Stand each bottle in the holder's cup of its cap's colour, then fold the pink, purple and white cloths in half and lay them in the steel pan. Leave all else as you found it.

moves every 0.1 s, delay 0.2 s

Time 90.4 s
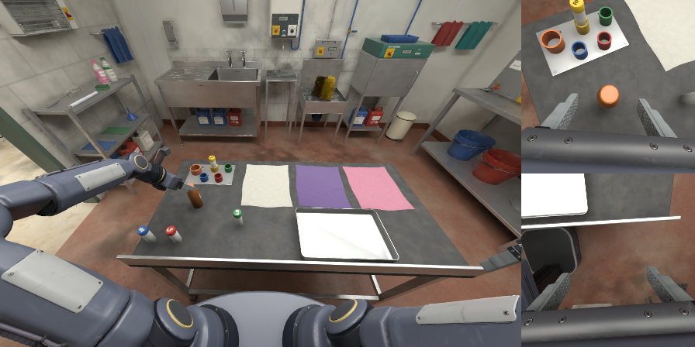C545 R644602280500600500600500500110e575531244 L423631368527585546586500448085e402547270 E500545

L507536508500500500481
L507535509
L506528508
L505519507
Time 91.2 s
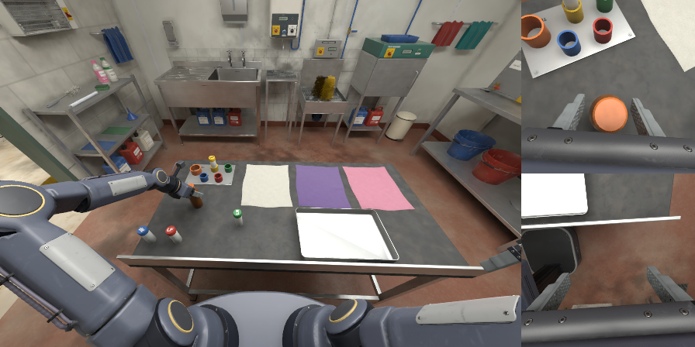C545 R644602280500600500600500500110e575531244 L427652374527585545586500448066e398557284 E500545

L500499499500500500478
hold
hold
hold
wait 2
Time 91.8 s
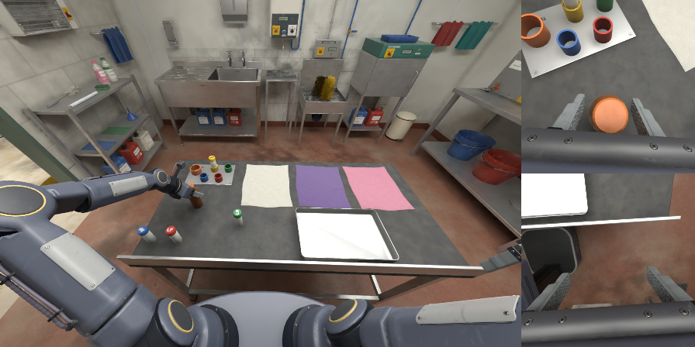C545 R644602280500600500600500500110e575531244 L427652374527585545586500448061e398558284 E500545

L500498500500499500494
L499493502500498500500
L497485506500495500500
L493475515500491500500
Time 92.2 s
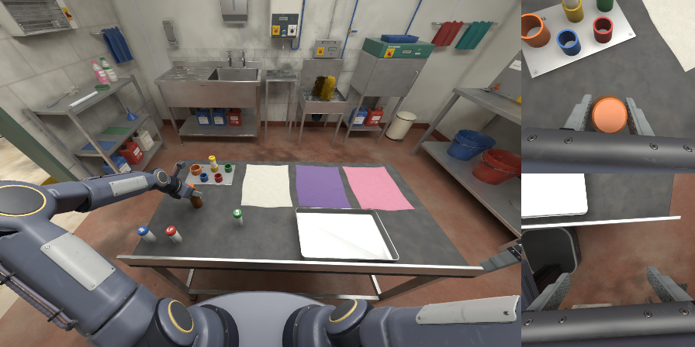C545 R644602280500600500600500500110e575531244 L427652374527585545586500449047e398557285 E500545

L491468527500487500500
L487472539500484500500
L484480547501482500500
L482489552501482500500
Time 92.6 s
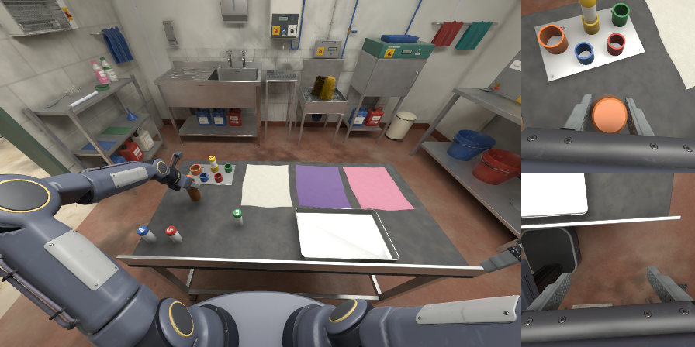C545 R644602280500600500600500500110e575531244 L425643381521585548592500460047e403554286 E500545

L482493554501482501500
L482495553501482501500
L482496553501482500500
L483500549500483500500
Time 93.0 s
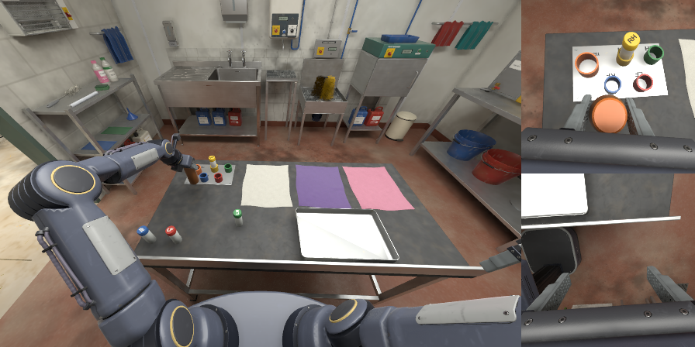C545 R644602280500600500600500500110e575531244 L417638403508585552599500486047e411559299 E500545

L484504543500485500500
L489505531501489500500
L493505518501493501500
L496502507
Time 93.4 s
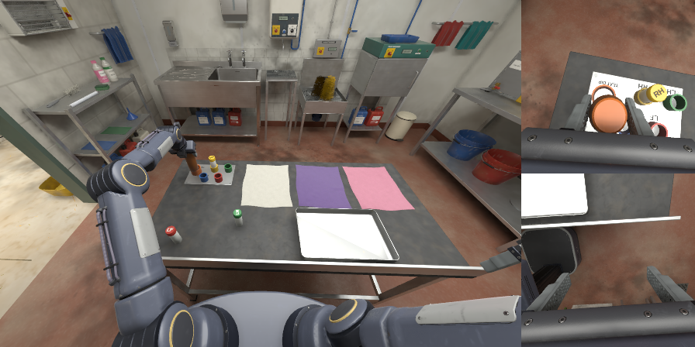C545 R644602279500600500600500500110e575530244 L410637425495585552599500511047e420574317 E500545

hold
hold
L500499499
hold
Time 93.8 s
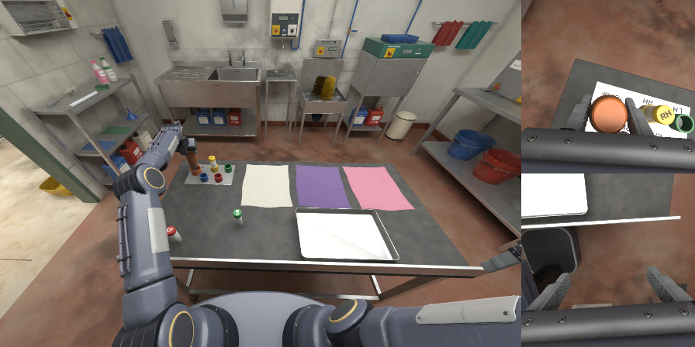C545 R644602279500600500600500500110e575530244 L408639430491585552599500517047e424581322 E500545

hold
L500502500
L499507502
L499510502
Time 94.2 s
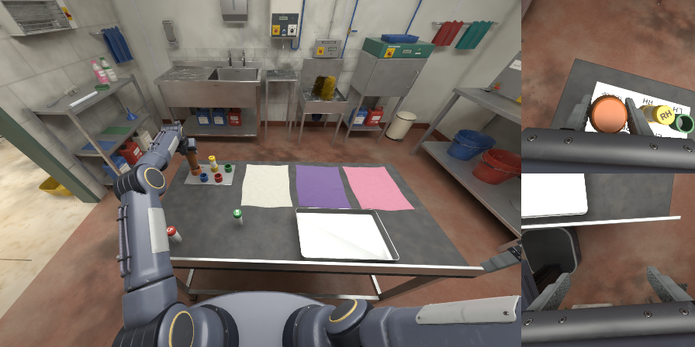C545 R644602279500600500600500500110e575530244 L408639430491585552599500517047e424581322 E500545

L500511500
L500513498
L500516498
L500515499
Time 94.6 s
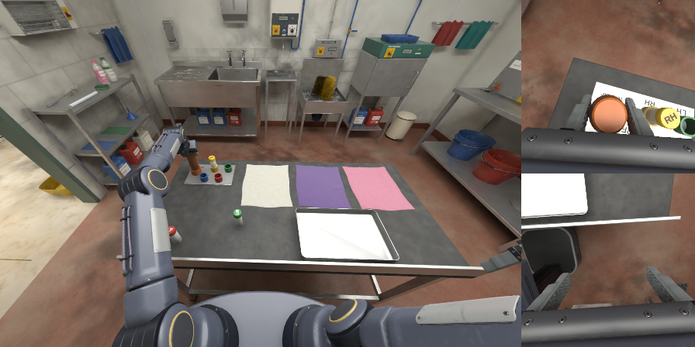C545 R644602279500600500600500500110e575530244 L408643431491585552599500517047e424584323 E500545

L500512499500500499523
L500507499
hold
hold
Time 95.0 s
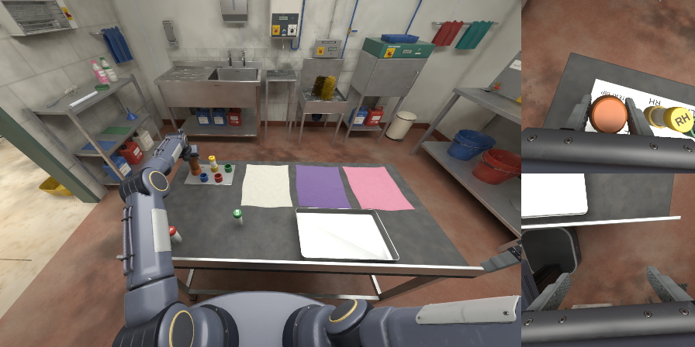C545 R644602279500600500600500500110e575530244 L408650431491585552599500517047e423586324 E500545

hold
hold
L500498498
L500492497
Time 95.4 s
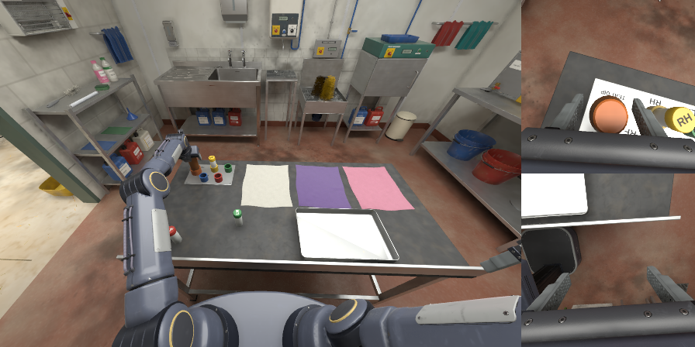C545 R644602279500600500600500500110e575531244 L408651431491585552599500517070e423587324 E500545

L500484495
L501471492
L502460488500500500503
L500457479500501500500
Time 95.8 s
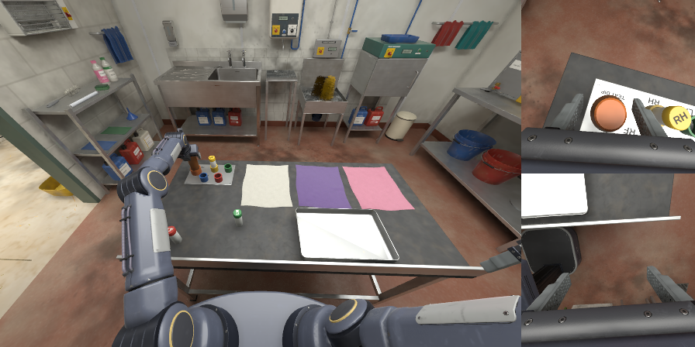C545 R644602279500600500600500500110e575531244 L408648430491585552599500517070e423584323 E500545

L496465469500502500500
L491480458499505500500e479461463
L490495449499508500500e474466458
L489504446499510500500
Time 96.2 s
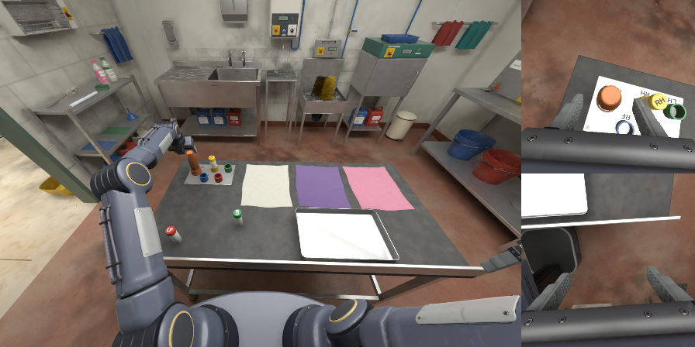C545 R644602279500600500600500500110e575531244 L408631422492585552599500515073e420569314 E500545

L488506444498510500500
L489507444498510500500
L489507443499510500500
L489507445499510500500
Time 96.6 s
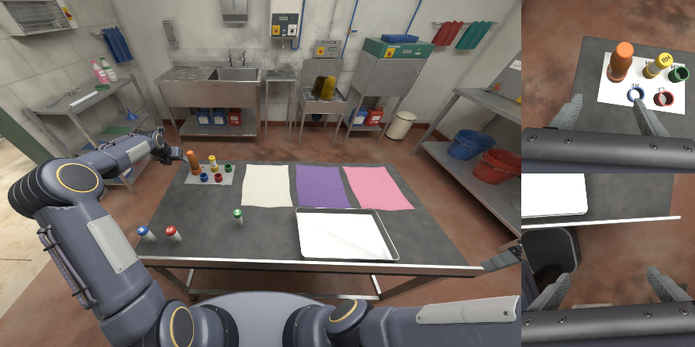C545 R644602280500600500600500500110e575531244 L403631400498585552600500502073e410555295 E500545

L488507445498510500500
L488507445498510499500
L488507444498510499500
L488507444498510500500
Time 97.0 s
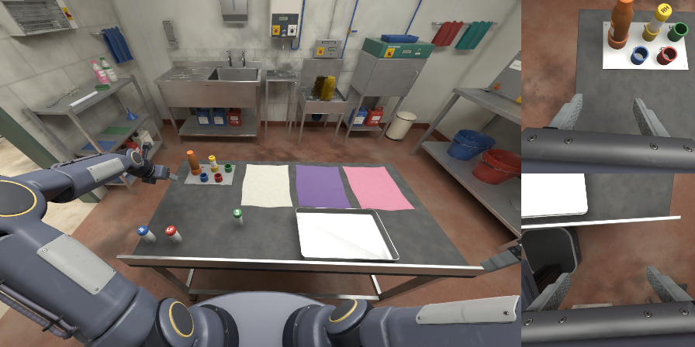C545 R644602280500600500600500500110e575531244 L399634376505586550599501488073e405548277 E500545

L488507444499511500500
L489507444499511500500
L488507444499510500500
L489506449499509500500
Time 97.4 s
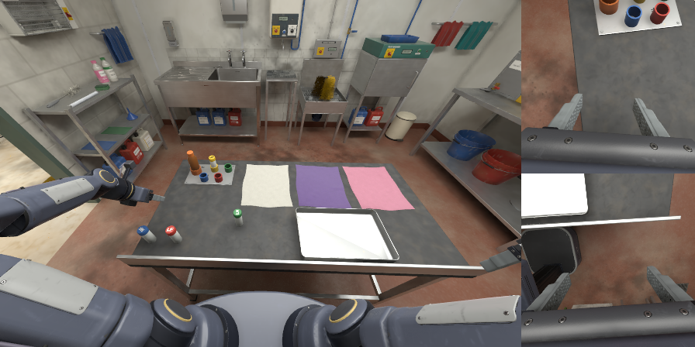C545 R644602280500600500600500500110e575531244 L394637352513587547596500473073e404543261 E500545

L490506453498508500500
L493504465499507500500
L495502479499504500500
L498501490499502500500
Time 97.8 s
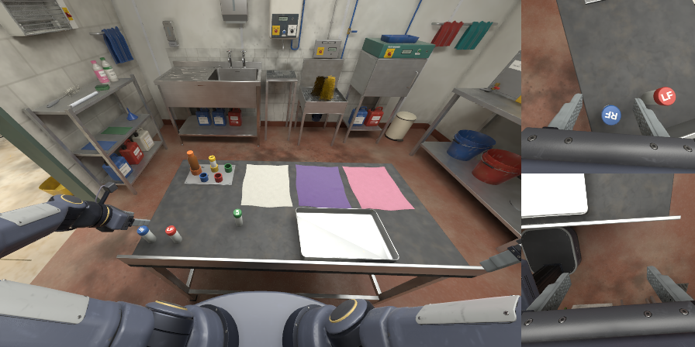C545 R644602280500600500600500500110e575531245 L389640330519588544592500460073e409539252 E500545

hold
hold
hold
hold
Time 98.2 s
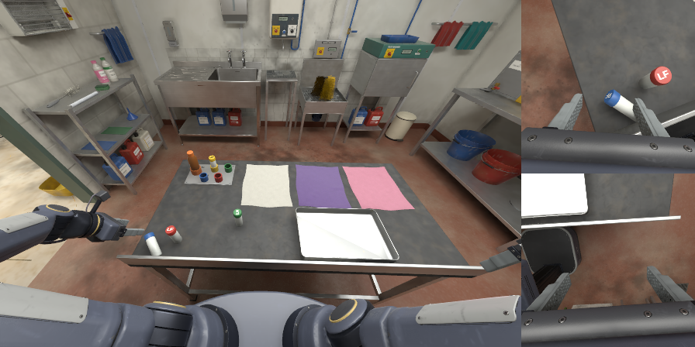C545 R644602280500600500600500500110e575531244 L388641324521588542590499457073e410538250 E500545

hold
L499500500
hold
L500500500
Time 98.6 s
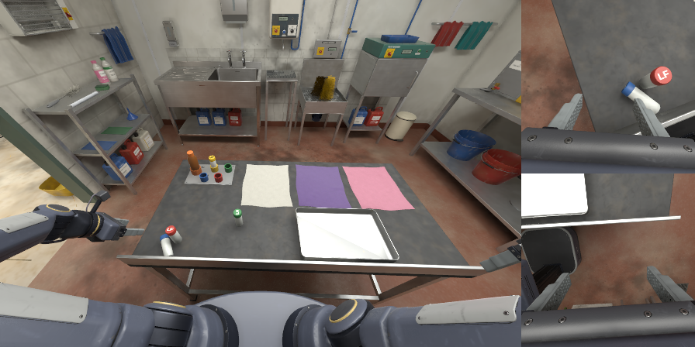C545 R644602280500600500600500500110e575531244 L388641324521588542590499456073e410538250 E500545

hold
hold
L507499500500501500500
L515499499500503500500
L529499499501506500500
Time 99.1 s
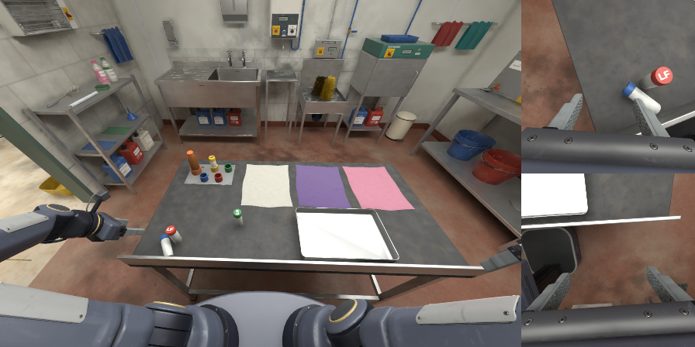C545 R644602280500600500600500500110e575531244 L388641324521588542590500456073e410539250 E500545

L541499499501508500500
L546499499500509500500
L545499499500510500500
L533499499500507500500
